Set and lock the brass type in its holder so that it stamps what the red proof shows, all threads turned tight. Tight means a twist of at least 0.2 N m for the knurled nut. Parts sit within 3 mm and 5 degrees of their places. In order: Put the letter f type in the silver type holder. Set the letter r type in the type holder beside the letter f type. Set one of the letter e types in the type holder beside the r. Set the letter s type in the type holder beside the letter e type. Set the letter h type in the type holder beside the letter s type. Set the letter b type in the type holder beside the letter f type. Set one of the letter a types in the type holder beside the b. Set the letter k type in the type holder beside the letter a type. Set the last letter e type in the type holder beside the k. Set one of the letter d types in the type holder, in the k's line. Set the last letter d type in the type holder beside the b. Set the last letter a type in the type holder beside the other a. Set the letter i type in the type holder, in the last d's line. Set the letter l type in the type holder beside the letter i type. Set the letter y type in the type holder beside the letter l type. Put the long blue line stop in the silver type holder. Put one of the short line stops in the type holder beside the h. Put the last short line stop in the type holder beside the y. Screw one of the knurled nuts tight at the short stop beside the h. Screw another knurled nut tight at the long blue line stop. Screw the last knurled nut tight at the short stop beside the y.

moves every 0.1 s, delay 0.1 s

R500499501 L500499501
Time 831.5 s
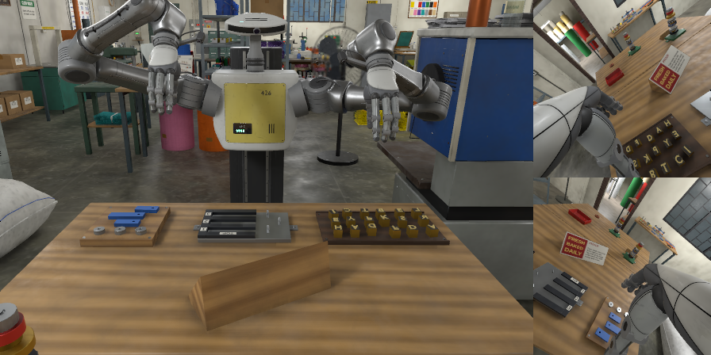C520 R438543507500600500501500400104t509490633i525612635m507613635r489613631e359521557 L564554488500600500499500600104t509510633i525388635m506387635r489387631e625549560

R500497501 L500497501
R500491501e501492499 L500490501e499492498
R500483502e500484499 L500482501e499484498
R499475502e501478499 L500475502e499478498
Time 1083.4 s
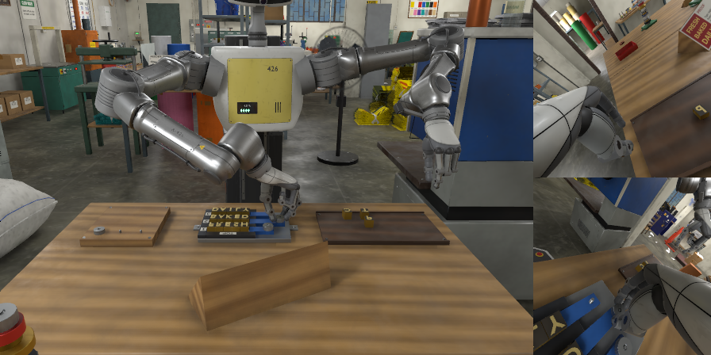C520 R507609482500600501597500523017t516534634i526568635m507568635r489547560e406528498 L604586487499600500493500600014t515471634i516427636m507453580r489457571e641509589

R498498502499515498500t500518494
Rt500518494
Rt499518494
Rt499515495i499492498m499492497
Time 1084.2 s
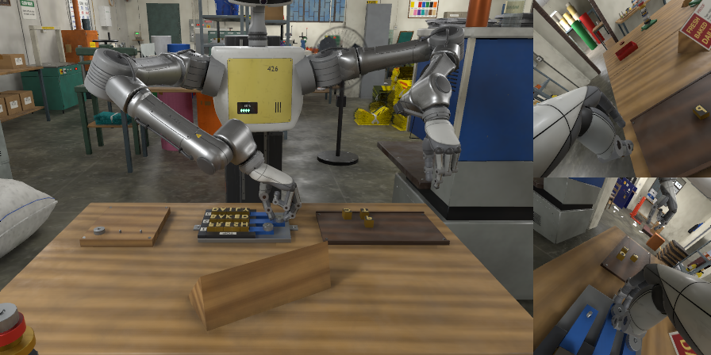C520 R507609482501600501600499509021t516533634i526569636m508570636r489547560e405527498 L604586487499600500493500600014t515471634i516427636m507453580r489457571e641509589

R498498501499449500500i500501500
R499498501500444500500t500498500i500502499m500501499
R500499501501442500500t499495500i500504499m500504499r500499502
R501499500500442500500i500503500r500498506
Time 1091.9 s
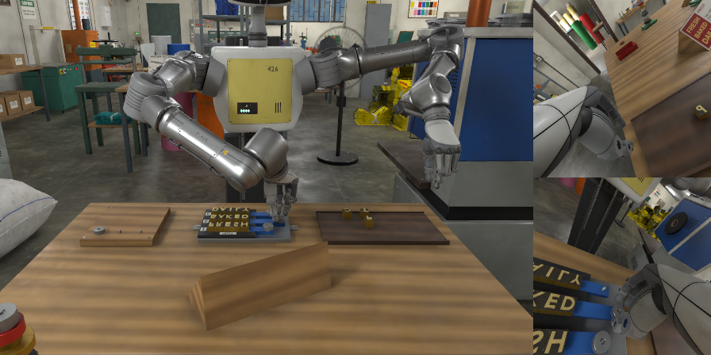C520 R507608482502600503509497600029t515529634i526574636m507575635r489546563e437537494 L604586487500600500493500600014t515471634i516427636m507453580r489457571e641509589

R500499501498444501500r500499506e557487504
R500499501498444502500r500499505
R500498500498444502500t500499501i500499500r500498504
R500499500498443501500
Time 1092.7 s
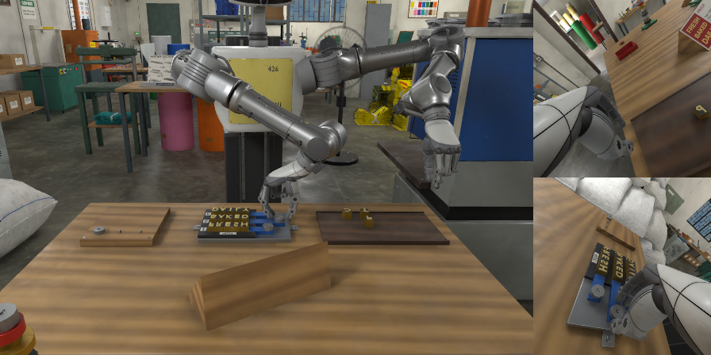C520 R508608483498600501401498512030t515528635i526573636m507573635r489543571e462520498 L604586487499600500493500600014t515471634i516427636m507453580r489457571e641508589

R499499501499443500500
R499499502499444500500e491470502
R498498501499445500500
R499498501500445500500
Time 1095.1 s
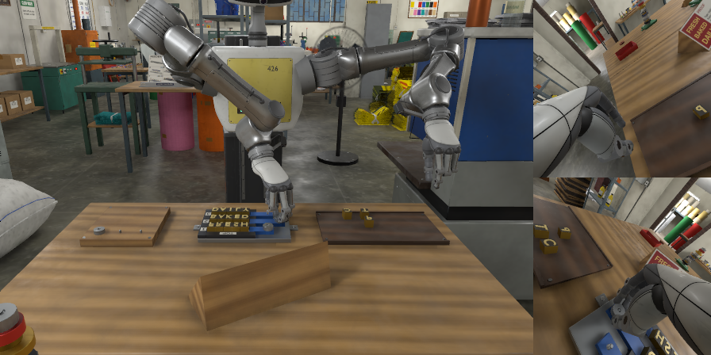C520 R508609483501600498524498403017t516534634i527567636m507568635r489543568e438497498 L604586487500600500493500600014t515471634i516427636m507453580r489457571e641508589

R500500501500555500500t502518494i497489496r500500497
R500500500500556501500t501518494r500500497
R500499500500556501500t502518494r500501497
R499499500500556501500t502519494i498489497r500501497
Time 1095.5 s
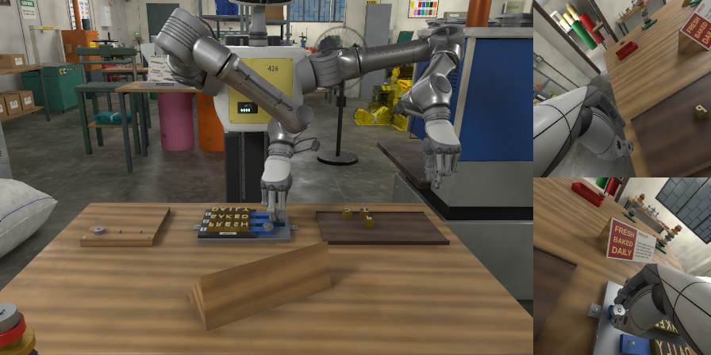C520 R508609482499600499445498416017t516534634i526567636m507567635r489544564e453505498 L604586487500600500493500600014t515471634i516427636m507453580r489457571e641508589

R499500500500555501500t501519494r500501497
R499499500500555500500t501519494m500493497r500501498
R499500500499555500500t501519494r500501498
R499500500500555500500t501519494r500502499
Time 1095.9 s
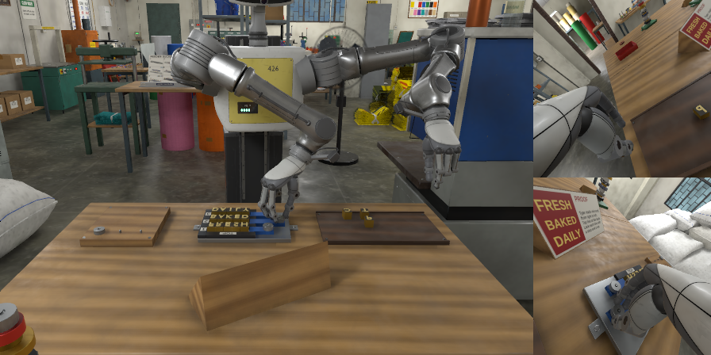C520 R508609482498600499402498482017t516534634i526567636m507567635r489546561e461517498 L604586487500600500493500600014t515471634i516427636m507453580r489457571e641508589

R498499500500555500500t501519494
R498499500500555500500t501519494
R498500500500555500500t501519494
R498500500500555500500t501519494
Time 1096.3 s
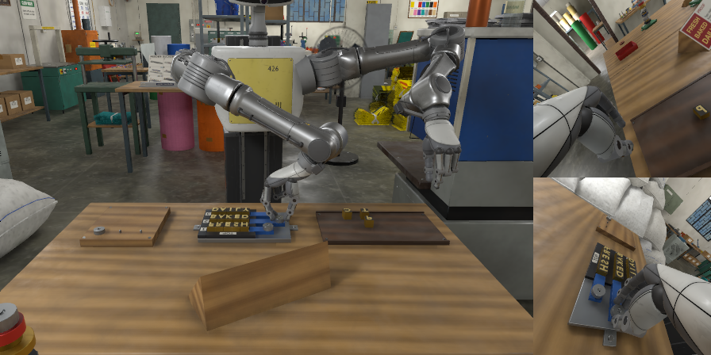C520 R508609482498600501414498551017t516534634i526567636m507567635r489547560e460529497 L604586487500600500493500600014t515471634i516427636m507453580r489457571e641508589

R497499500500555499500t501519494
R497499500500555499500t501519494e469516495
R497500501500555499500t501519494
R497500501500556499500t501519493
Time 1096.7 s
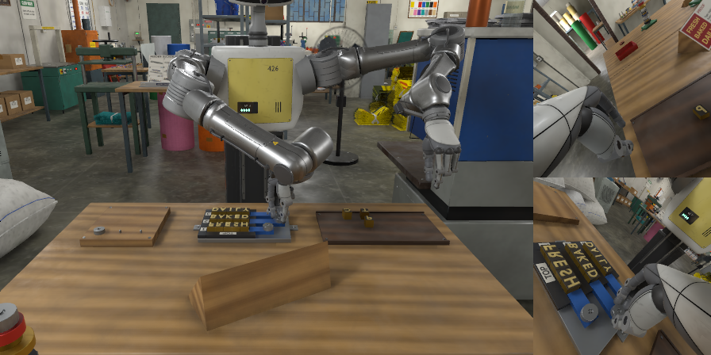C520 R508609482499600502478498597017t516534634i526566636m507567635r489547560e447536495 L604586487499600500493500600014t515471634i516427636m507453580r489457571e641508589

R497499501500556499500t501519494
R497499501500552499500t501519494
R497499501500533499500t501519494
R498499501t501519494
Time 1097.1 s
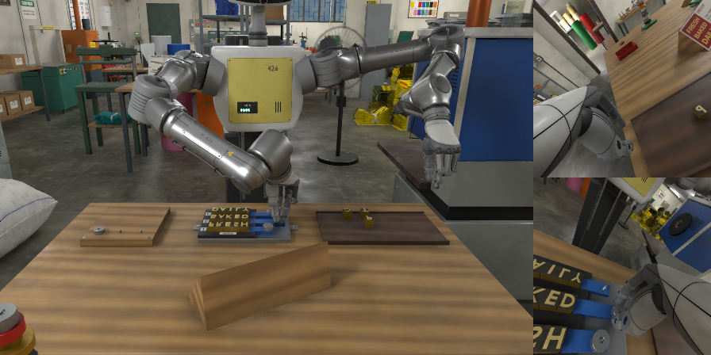C520 R507609482500600503546498589017t516534634i526566636m507568635r489547560e427538494 L604586487500600500493500600014t515471634i516427636m507453580r489457571e641508589

Rt501518494
Rt501519494
Rt500514496i499492497m500494498
Rt500505499i500497499m500498499
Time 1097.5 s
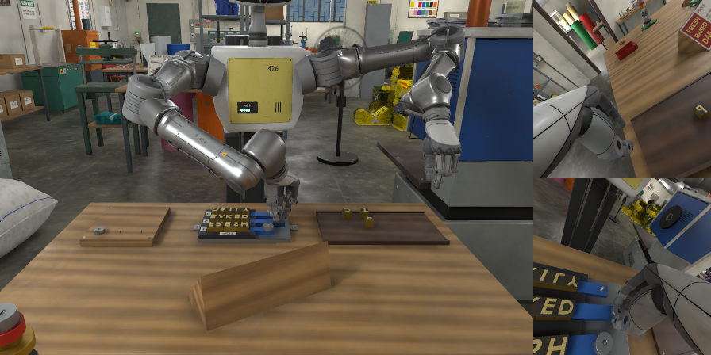C520 R507609482501600502546498589017t516534634i526567636m507568635r489547560e426538494 L604586487499600500493500600014t515471634i516427636m507453580r489457571e641508589

R498499501499497500500t500499500i500501500m500501500
R499498501499479500500
R500496501500458500500t500499500i499501500m500501500
R501497501500448500500
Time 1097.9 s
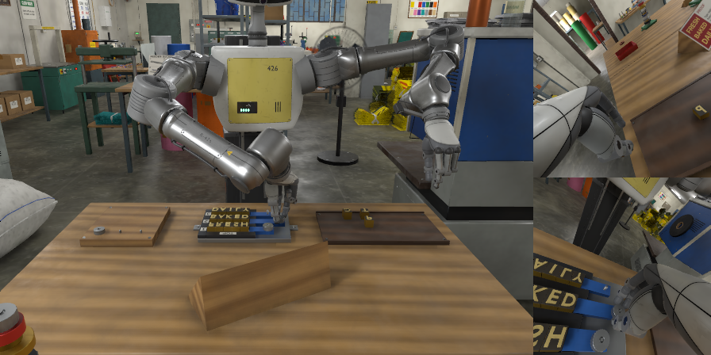C520 R507608482501600502508498600021t515532634i526568636m507570635r489547560e435538494 L604586487500600500493500600014t515471634i516427636m507453580r489457571e641508589

R502498500499446500500t500497500i500503500m500503500
R500499501499446501500t499495500i500506500m500505500r500499503
R500498502499446501500t499496500m500503500r500499505
R500498502499446501500r500499506
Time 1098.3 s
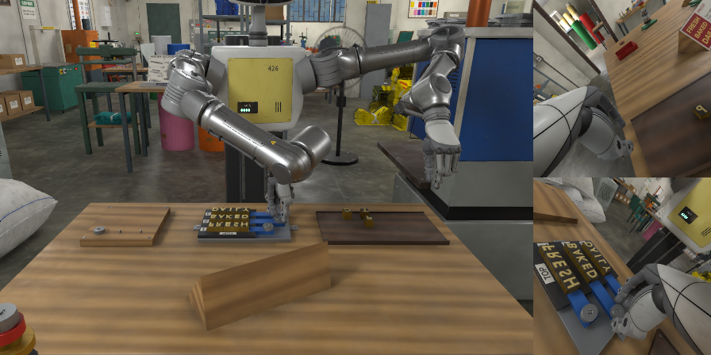C520 R508608482500600502435498576030t515527634i526574636m507574635r489546564e454533496 L604586487500600500493500600014t515471634i516427636m507453580r489457571e641508589

R500499501500450501500r500499506
R499499501500468501500i500500499r500498505
R499498501499487501500r500498504
hold
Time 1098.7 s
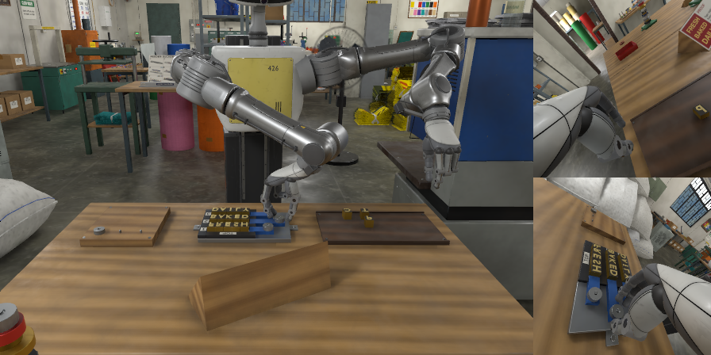C520 R508608482498600501411498546030t515527634i526574635m507574635r489543571e460528497 L604586487500600500493500600014t515471634i516427636m507453580r489457571e641508589

R499499501500500500500
R499500501t500502500i500499500m500498500
R500502501t501506500i500496500m500495500
R499504501m500495500
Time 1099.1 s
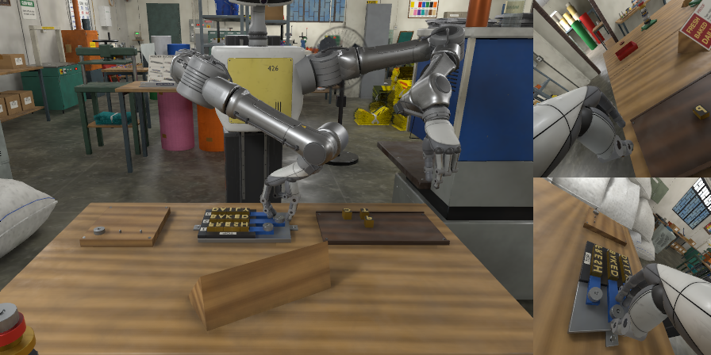C520 R508609482498600501411497546026t515529634i526573635m507571635r489543571e460528497 L604586487500600500493500600014t515471634i516427636m507453580r489457571e641508589

R499503501t501505500i500496500m500495500
Rt501504500i500496500m500499500
R499500501t500499500i500496500
Rt501508498i499497499m500495498
R499500501500503500500t502523492i498491497m499488495r500500497
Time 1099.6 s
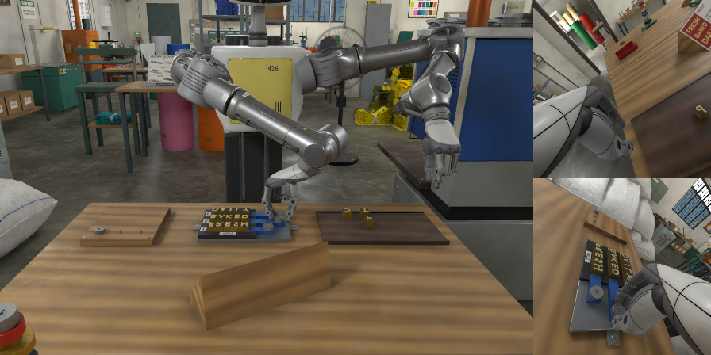C520 R508609482498600501411497546021t516532635i526569636m507569636r489543571e461529497 L604586487500600500493500600014t515471634i516427636m507453580r489457571e641508589

R499500500500507500500t504536484i497485494m499482492
R499500500500512500500t503529488i498487496m499485494r500500497
R498499501499516499500t503527489m500486494r500500497
R498499501499517499500t503528488i498486495m500485493r500500497
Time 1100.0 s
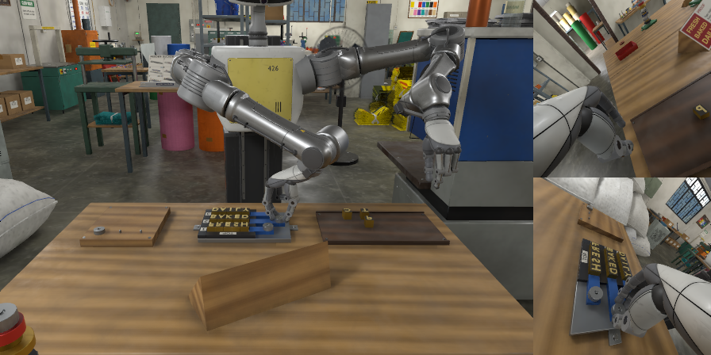C520 R508610482498600501420498560017t516535634i525568635m506568635r489543567e459531497 L604586487499600500493500600014t515471634i516427636m507453580r489457571e641508589

R498499501500517500500t503533485i498484494m499483492r500500497
R498499501500517500500t504536483i498482493m499481491r500501497
R498499501500517500500t504538481i497482493r500501497
R498499501500517500500t504538481r500501497
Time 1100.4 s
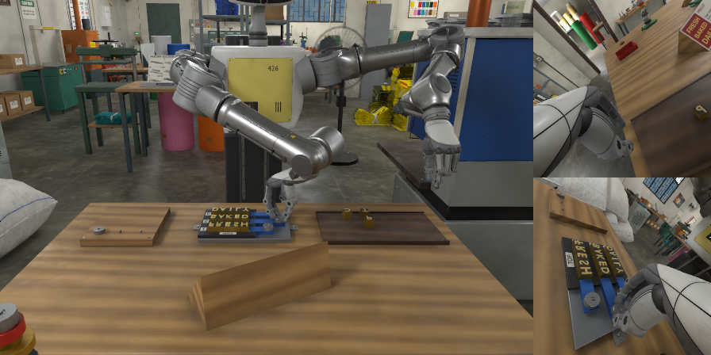C520 R508610482498600502437498578016t516535634i526567635m507567635r489544563e456534496 L604586487499600500493500600014t515471634i516427636m507453580r489457571e641508589

R498499500500517499500t504538481r500501498
R498499501500517499500t504538481m498481491
R498499501500517500500t504538481r500502499
R498499501500517500500t504538481
